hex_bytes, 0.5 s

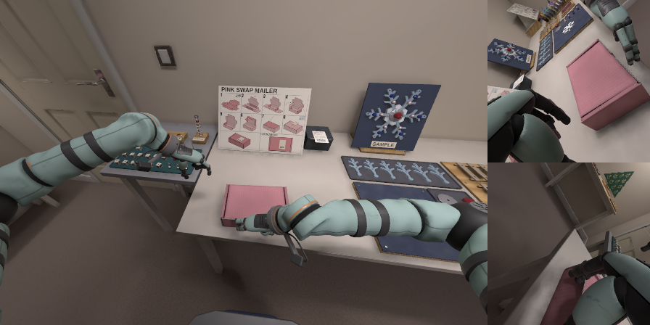R 25 481 203, 2 97 24, -98 -3 18, 81, tips 13 -11 103, 17 89 104, 4 90 105. L -154 389 342, 0 100 1, -98 0 -20, 38, tips 13 -5 104, 12 -75 105, 5 -37 62. Base. Camera 541, -1 70 71, 100 2 0

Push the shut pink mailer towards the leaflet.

74D80194D8047FA5A300080080080080080080080080080080181A7FC807807801862800800800800800800800800800800800800
